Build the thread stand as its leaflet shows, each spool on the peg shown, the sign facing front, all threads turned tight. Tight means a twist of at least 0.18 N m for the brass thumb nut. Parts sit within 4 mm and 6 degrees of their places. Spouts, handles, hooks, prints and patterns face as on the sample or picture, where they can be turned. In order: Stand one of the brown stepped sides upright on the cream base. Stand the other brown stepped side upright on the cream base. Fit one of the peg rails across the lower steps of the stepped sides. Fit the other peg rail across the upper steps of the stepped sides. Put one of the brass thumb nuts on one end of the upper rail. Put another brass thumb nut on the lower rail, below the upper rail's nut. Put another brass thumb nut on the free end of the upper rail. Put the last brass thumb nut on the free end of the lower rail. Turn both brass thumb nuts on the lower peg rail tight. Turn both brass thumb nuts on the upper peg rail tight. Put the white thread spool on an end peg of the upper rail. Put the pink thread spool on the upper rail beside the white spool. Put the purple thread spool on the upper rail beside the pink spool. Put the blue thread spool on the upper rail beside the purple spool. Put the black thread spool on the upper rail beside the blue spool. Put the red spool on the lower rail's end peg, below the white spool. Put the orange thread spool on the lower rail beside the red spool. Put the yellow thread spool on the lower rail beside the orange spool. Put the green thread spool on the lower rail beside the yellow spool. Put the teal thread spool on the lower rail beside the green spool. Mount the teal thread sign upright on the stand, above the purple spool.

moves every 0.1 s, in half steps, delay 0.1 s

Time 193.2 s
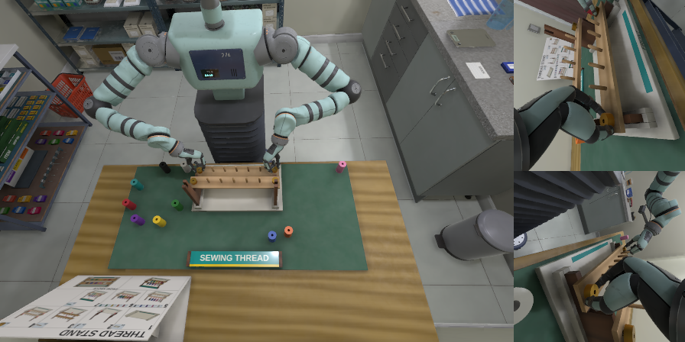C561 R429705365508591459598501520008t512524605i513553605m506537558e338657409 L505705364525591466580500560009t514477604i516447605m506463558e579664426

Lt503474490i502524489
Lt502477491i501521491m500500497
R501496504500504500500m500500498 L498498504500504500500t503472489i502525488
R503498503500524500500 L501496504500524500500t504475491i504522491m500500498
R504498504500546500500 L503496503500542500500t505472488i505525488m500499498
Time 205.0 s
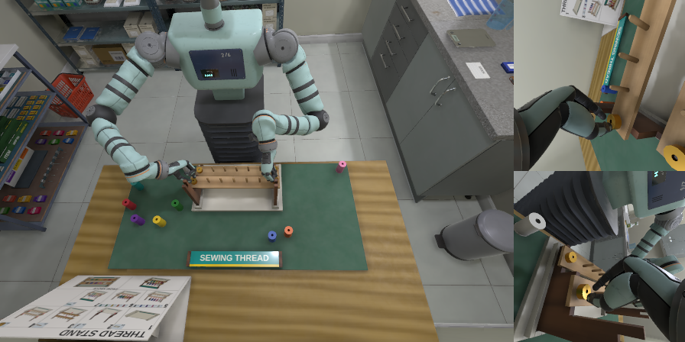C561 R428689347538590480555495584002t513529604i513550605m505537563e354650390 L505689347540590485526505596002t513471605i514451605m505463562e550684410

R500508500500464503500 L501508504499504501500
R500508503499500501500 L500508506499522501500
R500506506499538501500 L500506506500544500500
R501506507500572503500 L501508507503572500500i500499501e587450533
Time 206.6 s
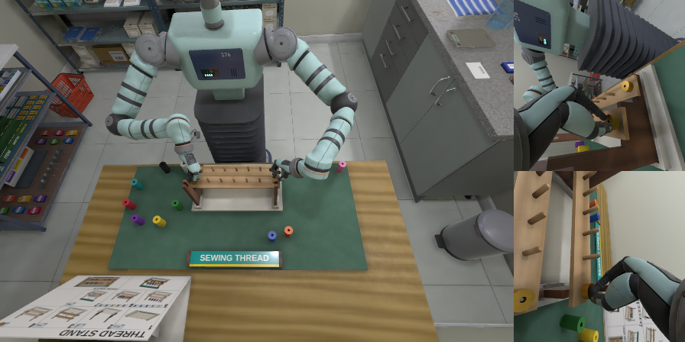C561 R428691347467591473558497419000t508533603i515538601m505537556e359668396 L506690347462590480557506418002t513472605i513452605m505463562e566655399

R507480507499476499500t505503500i498506503m500500498 L497488506500476497500i500496501
R504482510500438497500t505502500i499507503 L498488510500438497500i500499500
R497492511501412499500t502496501i499508503m500499507 L498494510500412500500i500501500
R493496510501398499500 L496496507499398501500i500502499
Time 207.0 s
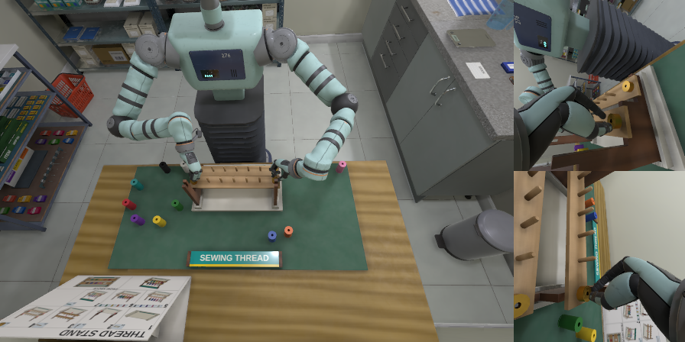C561 R429689347471590469567496426000t512533604i514544604m505537554e356666397 L506689347466591476566505425003t513472605i513448606m505463562e569655402

R489498505500392497500 L493498504499392499500
R489496500500392497500m500501503e459444512 L491500503499390499500e531500556
R489496494500394497500e490466493 L490498501499392501500e515508533
R492496494502394496500e518490475 L490498501499394501500e491528508
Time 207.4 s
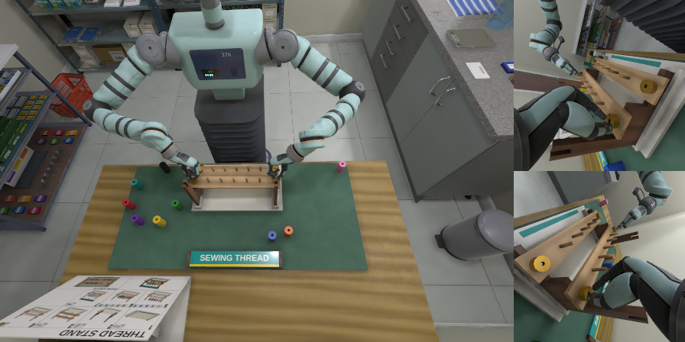C561 R429689348501591458600498497001t512530604i514550606m505536561e342652402 L506689348496591459600503497002t513471605i513451605m505463562e578657417

R496494496503392497500 L492498500499392501500e465550484
R497492497503392497500 L493496496499392501500
R497494497503396497500 L494494494497396500500
R499502499501414499500 L494498497497412500500e416560453
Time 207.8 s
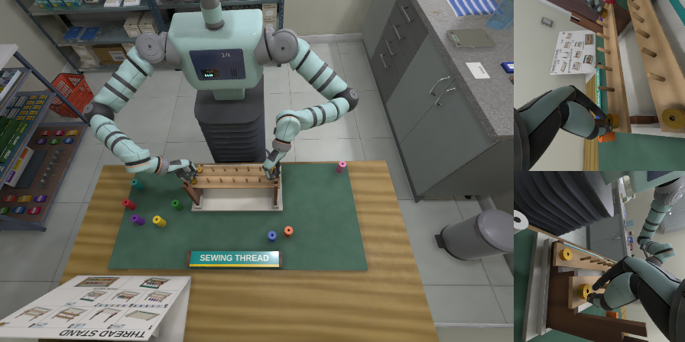C561 R428689347532591473571496570001t513529604i514550606m505537562e350651393 L505689347526591468571504570002t513471605i513451605m505463562e572666414

R499508499500436500500 L496506498499434499500
R500508503499478501500 L498508504499476496500
R500506506499524501500 L500506506499524496500
R501506510499564501500 L503506509501564499500
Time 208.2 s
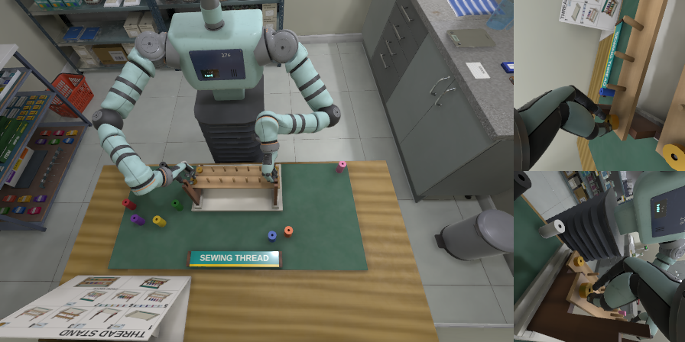C561 R428690347542590490533495594001t513529604i513550605m505537562e361649385 L505690347538591482532505594002t512471605i513450605m505463562e559675408

R503506509500590503500i500501500 L505506509503590500500
R503506506501604501500 L508506506503604500500
R503508503500610500500 L508506503501610499500
R506508503499608501500i499503501 L510506502500608500500i500502500e537434512
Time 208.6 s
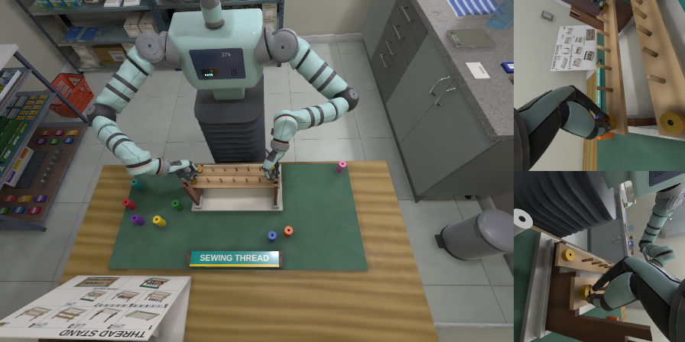C561 R428690348527591468581496558001t512529604i513548605m505537562e348652396 L505691348522591464581504558002t511470604i513449606m505463562e575661416

R506508503499604499500 L511504497501604501500t503501501i500502500e510466493
R507508504500604497500 L510504493501604501500
R507508502500606497500i499503501 L507504493500608503500t503502500i500503499
R509508497497608497500i499503501 L504504493500610503500t503502500
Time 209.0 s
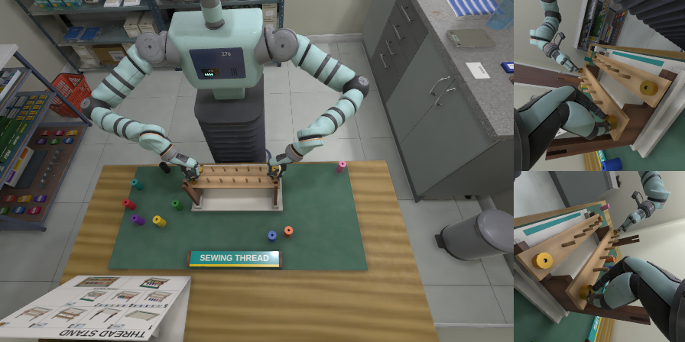C561 R428690348495591458598497482002t512529604i513549605m505537562e343653401 L506691348489591459598504482002t512470605i513449606m505463562e579652415

R509506495497606497500e583574471 L503502492501606501500
R506502494500590497500e587564472 L502500493501590501500
R504498496500568497500i499504502 L500496494500570500500i500502500
R503494500499526499500i499505502 L497492497500530500500
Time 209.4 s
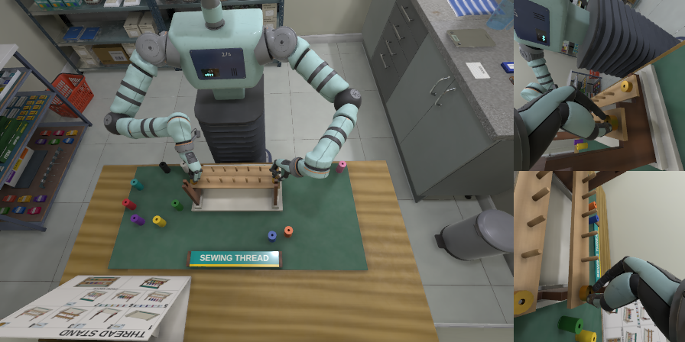C561 R429690347468590471559496419002t512528605i513548605m505537562e359667396 L507691347463590479559505420003t513472604i513451605m505463562e568652399

R501488504499480499500t501502500 L496486501500482500500
R497488508501442499500 L497488508500440500500
R494492508501414499500i500499499 L496492510500414500500t499500500i500499500
R493496510501398499500i500498499 L494494508500400500500t498499500
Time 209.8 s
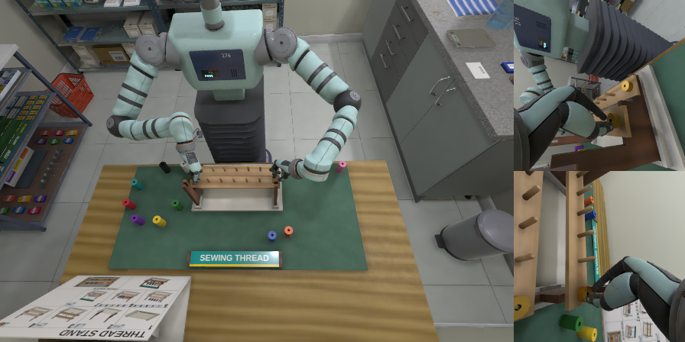C561 R429689347470590470566496425003t513529605i513552607m505537562e356665396 L506689347465591476566505425002t515472604i513452605m505463562e570651401

R491496508501392499500 L493498507499394499500
R490496501500394497500i500499500 L493500504499394499500i500499500
R490494496502400496500e484460498 L493498501499398501500
R492494494502400496500 L490498501500402503500e497528511
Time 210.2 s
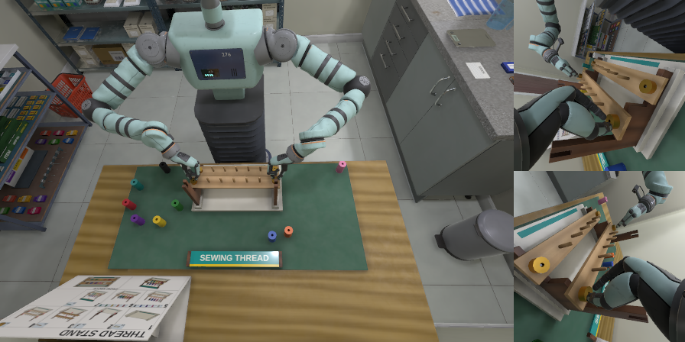C561 R429689348499591458600498494002t513529605i513550606m505537562e342651401 L506689348495591459600503494002t513471604i513451605m505463562e580649415

R496496496502396496500 L489498500499398501500e469570491
R497496497500394497500 L493498496497392500500e447580468
R497492497501394499500 L496494493497392500500e429572449
R497496497501406499500 L496494496499404499500
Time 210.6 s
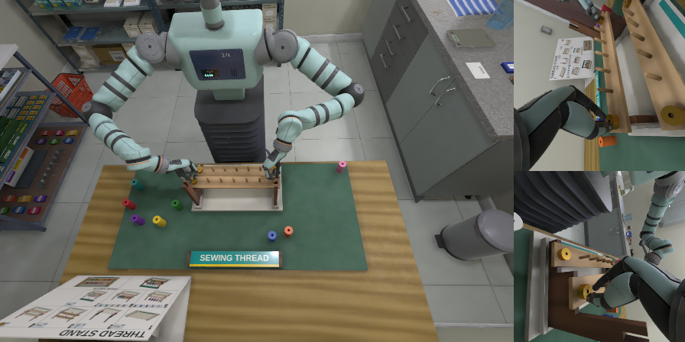C561 R428689347531591471575496566001t513529605i513550606m505537562e348650394 L505689347524591466575504565002t513471604i513451605m505463562e575660414

R497498497500428500500 L496496498499426499500
R499500501500454503500 L497498500497452497500
R500498503500480503500
L501496504500496497500
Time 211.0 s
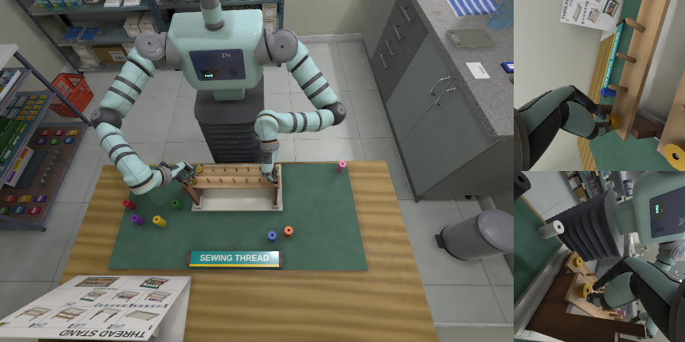C561 R428689347542590492528495596001t513529605i513550606m505537562e361647384 L505689347538591483528506596002t513471604i513451605m505463562e561670405

hold
L499498501
R500500503500500500500
hold
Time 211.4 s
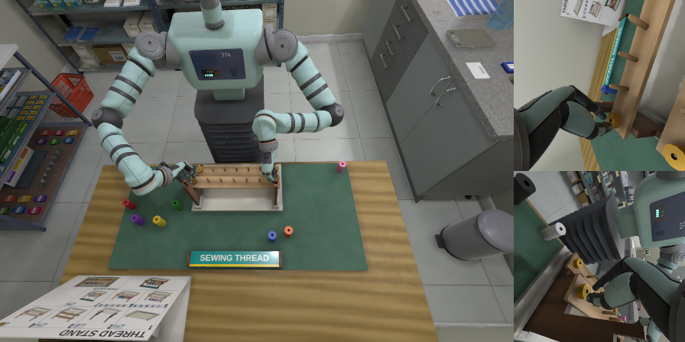C561 R428689347542591493527495596001t513529605i513550606m505537562e362647384 L505689347539591484526505596002t513471604i513451605m505463562e560671404

L500500503
R500496503 L500500503
hold
hold
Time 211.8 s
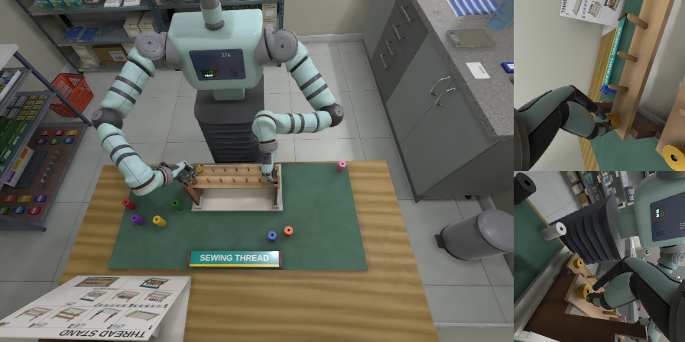C561 R428689347542591493527495596001t513529605i513550606m505537562e362647384 L505690347539591484527505596002t513471604i513451605m505463562e560671404

hold
R500502503 L500500500
R500506503500504500500 L501504501500502500500
R500506503500522500500 L501506504500520500500
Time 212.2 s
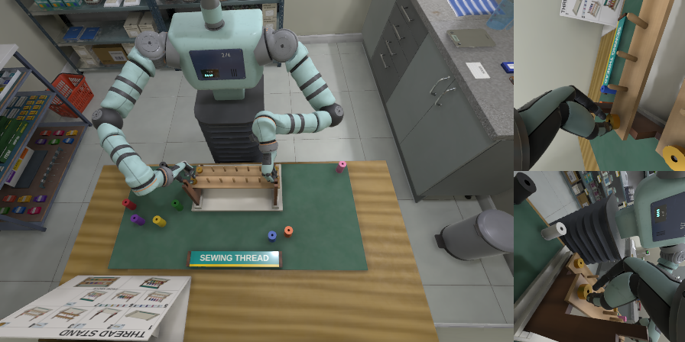C561 R428690347542591493527495596001t513529605i513550606m505537562e362647384 L505690347539591484527505596002t513471605i513451605m505463562e560671404

R501506504500544500500 L500508506500544500500
R501504507499570501500t500499500 L504506507500572500500
R504502507499592501500 L507508507503594500500
R506504506500602500500i500501500 L507508507503604500500t502500500
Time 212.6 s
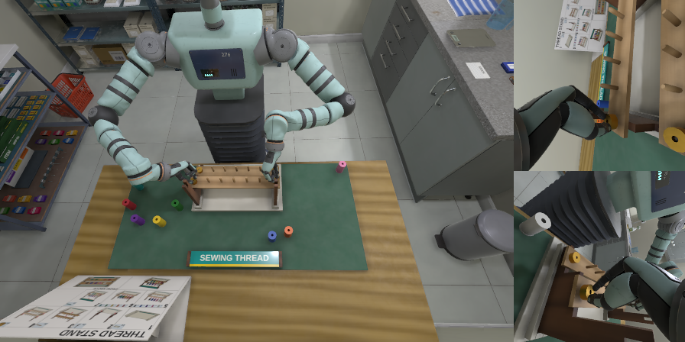C561 R428691348534591476564496577002t511529605i513549606m505537562e354651390 L505691347530590470563504577002t511471604i513450606m505463562e570664410

R504504504499604499500t503500500 L507506504501604501500
R503504503499602499500i500502500 L510506502501600501500t503500500e528438512
R506504503500598497500t504501500 L511506497501596501500t504500500i500501500
R508504503499598499500e511546512 L510506496501598501500
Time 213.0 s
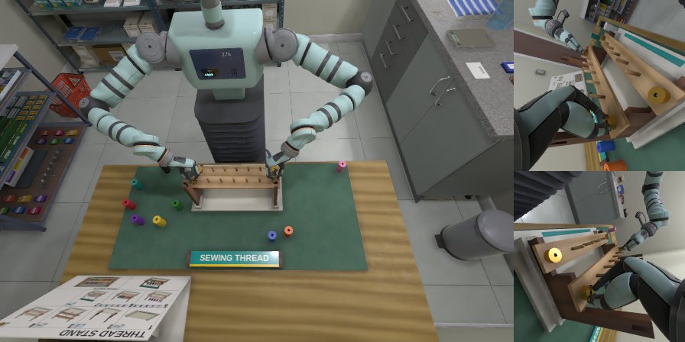C561 R428691348507591458599497510002t511529604i513549605m505537562e342650401 L506691348501591458599503511002t511470604i513449606m505463562e581647416

R510504502499604499500e541578500 L507506496501604501500
R509502497499608499500t504501500e564578483 L504506496500606503500t503501501i500503500
R506502494499608499500 L504504496500606503500
R506500494499594499500t505501500 L503502494500592500500i500502499
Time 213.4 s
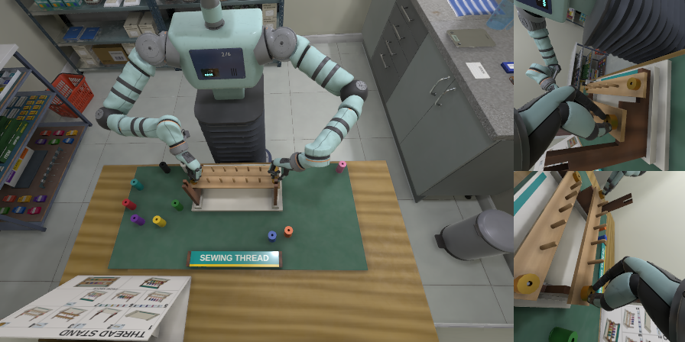C561 R429691348476591465577496437002t511529604i513550605m505537562e350662400 L506691347470590469578505438002t512471604i513450606m505463562e575649407

R504496496497572500500 L500498494500572500500
R501490499497532500500 L497494500501532499500
R500486503499486501500 L497490503501486499500
R497488508499444501500 L496488507499444499500
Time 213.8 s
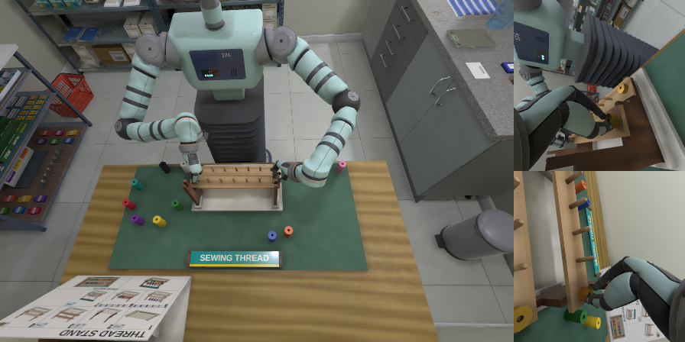C561 R429690347465591476548495413004t514527605i513550605m505537562e364671395 L506690347461590483550505413002t515471605i513450605m505463562e566648396

R496492510500414500500 L496492510499416499500t499500500i500499500
R493496510503398500500t498501500 L496496510500400500500t498500500
R490498507503392500500t497500500 L494498506500392500500
R490498501501394499500e454444516 L494498503500396500500
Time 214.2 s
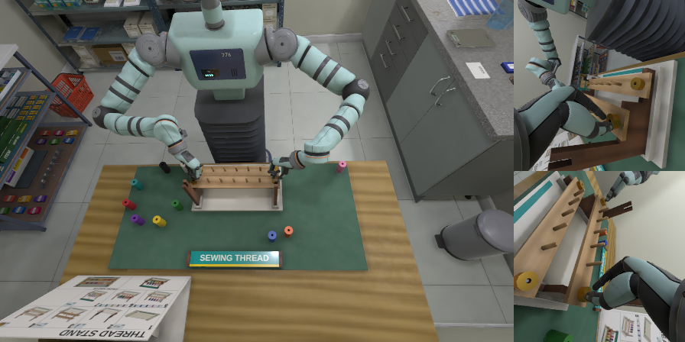C561 R429689348486591460592497461001t515529605i513550605m505537562e348660400 L506690347481591463593504462002t514471605i513451605m505463562e576648408

R490496496500404497500 L491498503499404501500
R492496494500408497500 L489498503499408501500e504506510
R493496496501402499500 L490496501499406501500e483554497
R494496497501396499500 L493496498499398501500e462578478
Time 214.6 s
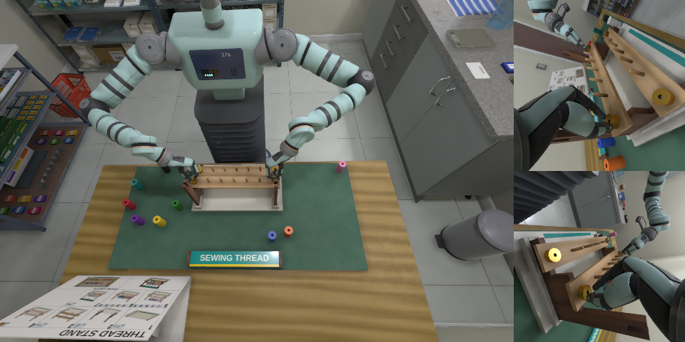C561 R428689348516591461594497533001t513529605i513550605m505537562e343651400 L505690347511591460594503534002t513471605i513450605m505463562e581645415

R497494497501396499500 L496496496497394500500
R497498497501400499500 L496496496497400500500
R497504497500418500500 L497500497499418499500
R499508499501446501500 L497506500497446497500
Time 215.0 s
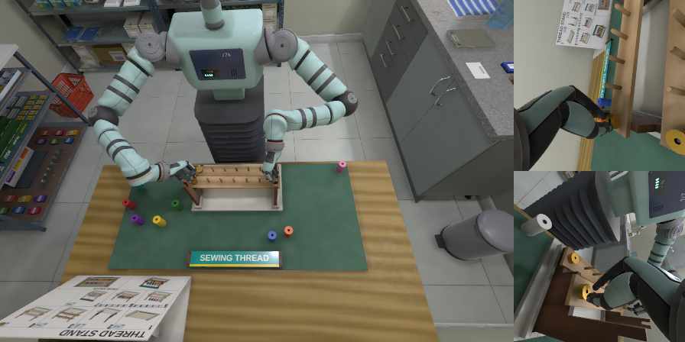C561 R428689347540590484546495589001t513529605i513550605m505537562e355650389 L505690347534591477545505589002t513471605i513450605m505463562e570660407

R500508503500492503500 L498508504497492497500
R501506507499536501500 L501506507500536497500
R501506510500572503500 L504506507501572499500
R503506509500596503500i500501501 L506508506503594500500i500501500
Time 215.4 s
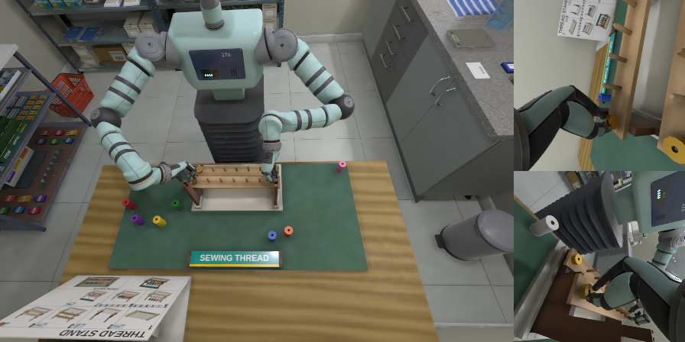C561 R428690348539590483550495587001t513529605i513548605m505537562e358650387 L505691347534591475550506587002t511470605i513449605m505463562e568663406

R503506506499602501500 L508508506501602499500t502500500
R503508503500600500500i499503501 L508506506501602499500t503500500
R504508502500596500500 L510506502503596500500i500502500e522436509
R506508503500590500500i499503501 L510506496501590501500t504501500i500503500e504476496
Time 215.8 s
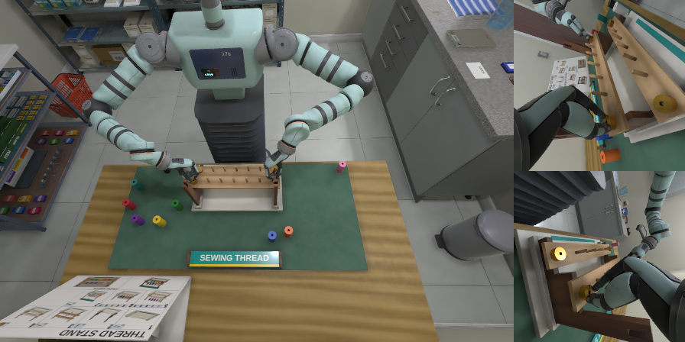C561 R428690348515591461596497529001t513528605i513548605m505537562e344652399 L505691348509591459596504529002t510470604i513449606m505463562e581646415

R507508504500592497500i499504501e507544516 L510506493501590501500t504501500e488520484
R508508503500600497500e534576506 L509506495501600501500t504501500e470540463
R509508497499608499500e563580487 L506506494500608503500i500504499
R507508493499608499500e584572472 L504504493500608503500t504501500
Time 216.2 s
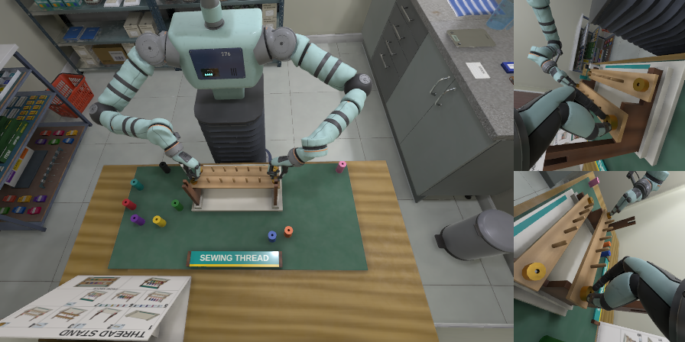C561 R429690348485590460591496458002t513529605i513549605m505537562e345659402 L506691348479591463591504459002t512471604i513450606m505463562e579646411

R506504492499598499500e593562472 L503502492501596501500i501503499
R503500494499578499500i499504501 L502500493500578500500
R501496499499542499500 L499494496500542500500t503500501
R499490501500494500500 L496490501500494500500
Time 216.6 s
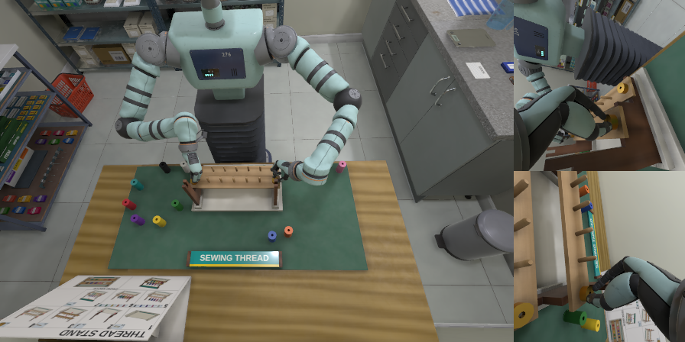C561 R429690347464590476547495412003t513528605i513549605m505537562e364672396 L507691347461590483549505413002t514471604i513450606m505463562e567647396

R497486506500452500500i500500501 L496488507500452500500t501501501i500503499
R497490508500420500500i500498499 L497490508500422500500t500501501
R493496510501400499500 L494494508500402500500t498500500i500499500
R491496508501392499500 L493496507499394499500t497500500
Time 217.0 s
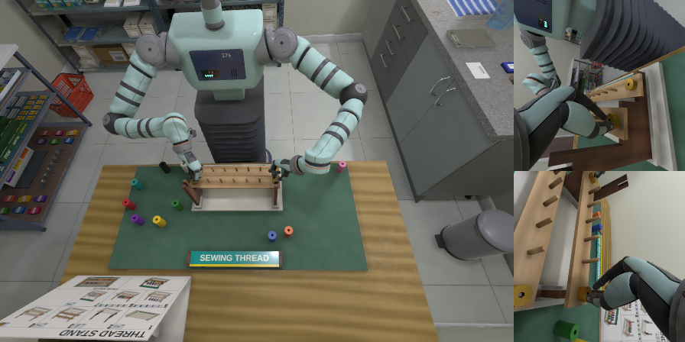C561 R429689348476590464580497440002t513529605i513551606m505537562e355666398 L506690347472591469581505441001t515472605i514453605m505463562e573647403

R490496504500394497500 L493496504497396500500i500498500
R490496498500404497500e473456504 L493498501499404501500
R492496494502412496500 L491498503499412501500
R494496494503408497500 L490498501499412501500e491542503
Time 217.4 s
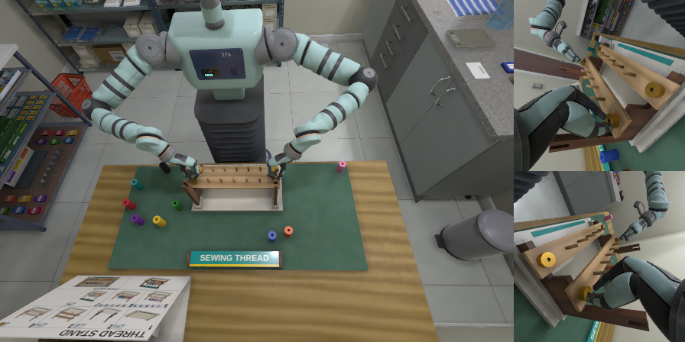C561 R428689348507591458599497511002t513529605i513550605m505537562e342653402 L506690347503591459599503513002t513471605i514451605m505463562e581642414

R496494496501402499500 L493496498499404501500e473576487
R497494500500400497500 L496496496497398500500
R497496500501398499500 L497494494497396500500
R497502497500410500500 L497498494497410500500
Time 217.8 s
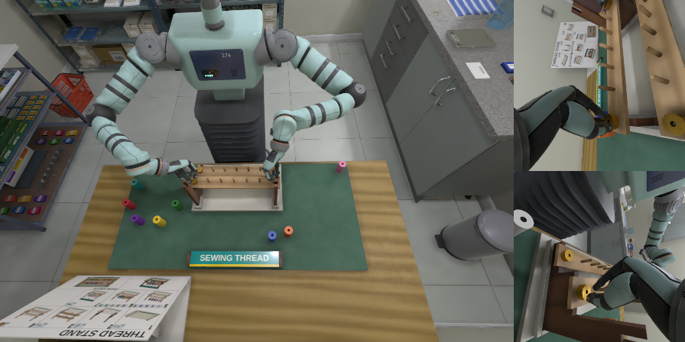C561 R428689348535591476565495575002t513529605i513550605m505537562e350652394 L505690347529591470565504576002t513471605i514451605m505463562e576654411

R499508496499432501500 L497506497497432497500
R500510503500474503500 L499508501499472496500
R501506507500520503500 L501506504500520497500
R501504510499560501500i500500501 L505506509501560499500t501499500
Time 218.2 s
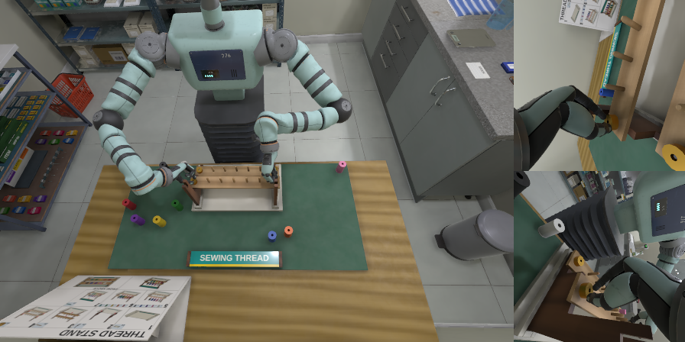C561 R428690347541590489535495593001t513529605i513549605m505537562e361650385 L505691346537591481535506593002t511472605i514451605m505463562e565663403

R501506510499588501500 L507508507501588499500t502499500
R503506506501598501500 L508508506501598499500
R504508504501600501500i499503501 L508506506503598500500t503500500i500501501
R504508504500596500500i499504501 L508506503501596501500
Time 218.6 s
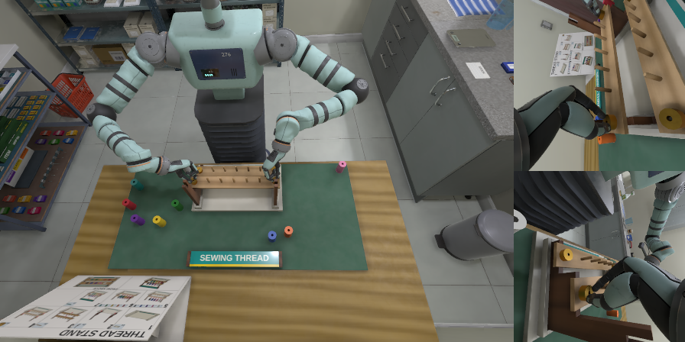C561 R428690348525591467585496553001t513528605i514547605m505537562e348654396 L505691348520590462584504553002t510470604i513449605m505463562e578651412

R504508504499588499500i499504501 L509506497501588501500t504501500i500502500
R506508503500584500500i499505501 L510506493500582500500t505500500e496500493
R508508503500592500500 L510506493500592500500e481540480
R508508500500604500500i499505501 L509506495501604501500
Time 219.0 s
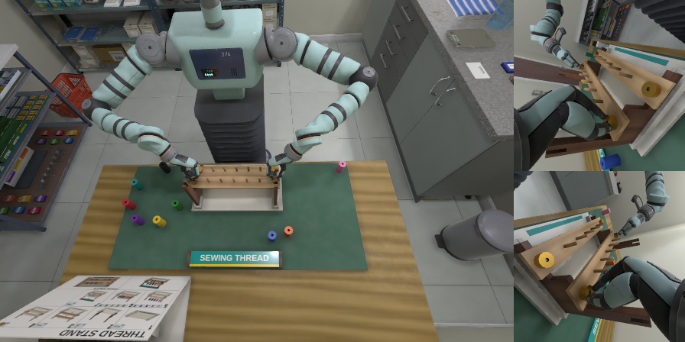C561 R428690348498591458599497488001t513529605i513549605m505537562e342653402 L506691348493591458599503490002t512471604i513450606m505463562e581641414

R509508495499608499500 L506506492503608503500
R507506493497606497500e590574472 L503504492501606501500i500502500
R506500494497590497500 L502498493500590503500t504499500
R504492496499568499500 L499490493501568501500
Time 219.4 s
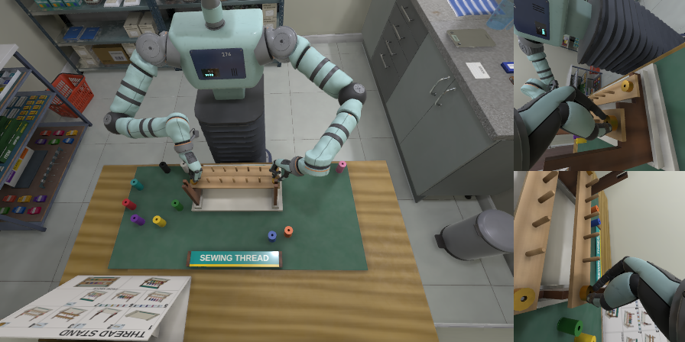C561 R429690348469590470562496421002t513528605i513548605m505537562e356666397 L507691347465591477563505422003t512472604i513450606m505463562e572647401

R501488499499540499500i499505502 L497490497500540500500i500501499
Ri500499500
Lt498500500i500499500
Lt497500500
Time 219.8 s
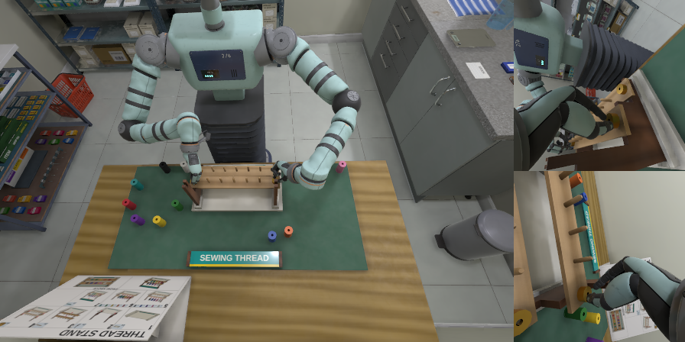C561 R429690347463590479541495409003t513529605i513552606m505537562e367672395 L506690347460591486542505410001t516471604i513452605m505463562e565646394

Ri500498499
L500496500500502500500
L499498499
R500500500
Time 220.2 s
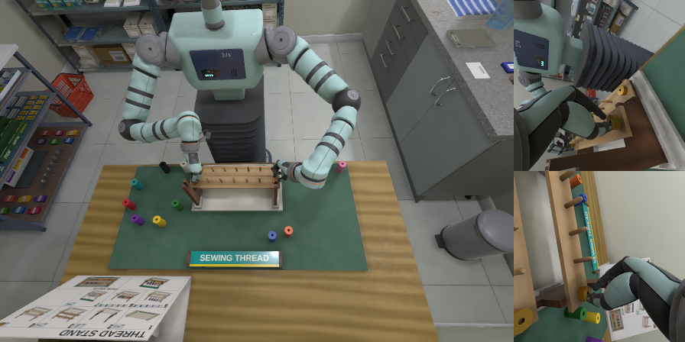C561 R429689347463590478541495409001t513529605i513549605m505537562e367672395 L506690347460590487542505409002t513471604i513451606m505463562e565645394

hold
L498496504
hold
hold
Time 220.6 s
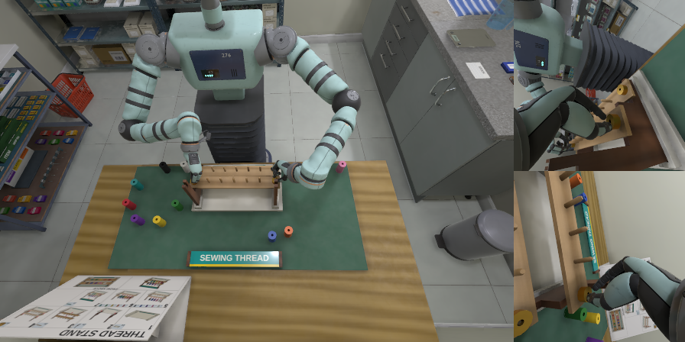C561 R429690347463590478541495409001t513529605i513549605m505537562e367672395 L506690347460590487542505409002t513471604i513451606m505463562e565645394

R497496503500480500500 L496496501500478500500
R493494504500454500500 L493496501500452500500
R493496507500428500500 L494496506500428500500
R493498510503406500500 L494496508500408500500e558494569
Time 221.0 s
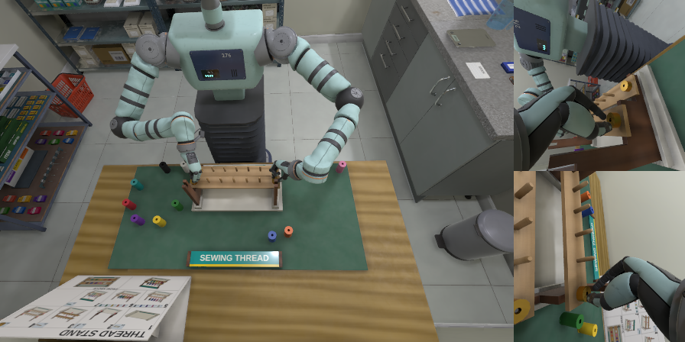C561 R429689347469590470561495421001t513529605i513549605m505537562e361669396 L506690346465591477563505422002t513471604i513451606m505463562e568646397

R493498510503394500500 L494498506499396499500
R491498505501392499500 L496498504499394499500
R492496500500400497500e464446509 L494498503499402501500
R490496496500412497500 L491498503500412503500
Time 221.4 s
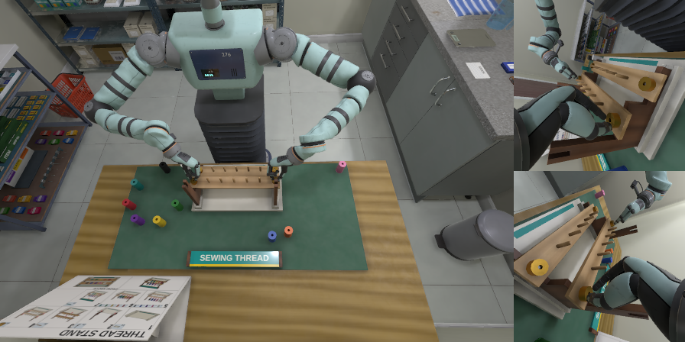C561 R428690348497591458599497487001t513529605i513549605m505537562e343655402 L506690347493591459599503489002t513471604i513451606m505463562e580642411

R492498494501412499500 L489498503500416503500e497534508
R494496497503406497500 L490498501500410500500e479588501
R496494498501400499500 L496496498499400499500e461592479
R497494497501398499500 L499494496497396500500
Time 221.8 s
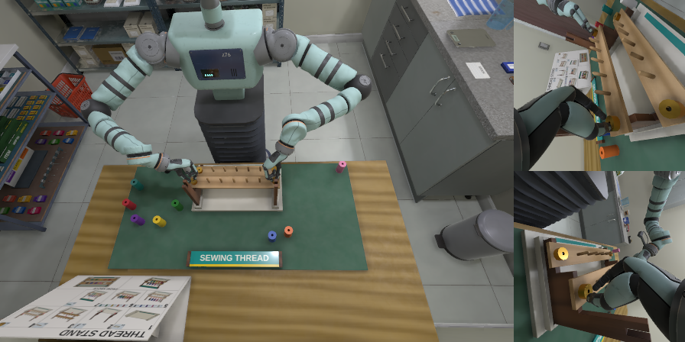C561 R428689347525591467584496554001t513529605i513549605m505537562e345650398 L505690347519591464585503553001t512471604i513451606m505463562e580648414

R497498497501404499500 L497496494496402498500
R499504499500420500500 L496502496497418497500
R500510500499450501500 L496508498499448499500
R500508503500498503500 L500510503499498499500
